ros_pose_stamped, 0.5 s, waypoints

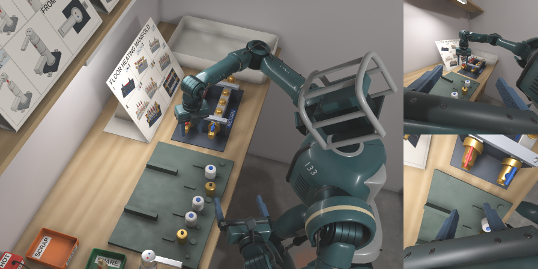R 471 -248 946, 0 -1 -100, -92 -39 0, 52. L 321 160 1113, 23 -97 -7, -97 -22 -12, 110. Base. Camera 431 953 2241, 0 -68 -74, -100 -5 4
right_pose: {position: {x: 0.4713, y: -0.2483, z: 0.9461}, orientation: {x: 0.832, y: -0.554, z: 0.001, w: 0.003}}
right_gripper: {position: 0.0518}
left_pose: {position: {x: 0.3214, y: 0.1599, z: 1.1126}, orientation: {x: 0.546, y: -0.486, z: 0.560, w: 0.389}}
left_gripper: {position: 0.1100}
base: {forward: 0.0000, left: 0.0000, turn_left: 0.000}

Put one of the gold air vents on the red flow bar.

right_pose: {position: {x: 0.4720, y: -0.1226, z: 0.9302}, orientation: {x: 0.964, y: -0.267, z: 0.000, w: 0.003}}
left_pose: {position: {x: 0.3216, y: 0.1601, z: 1.1131}, orientation: {x: 0.546, y: -0.486, z: 0.560, w: 0.389}}
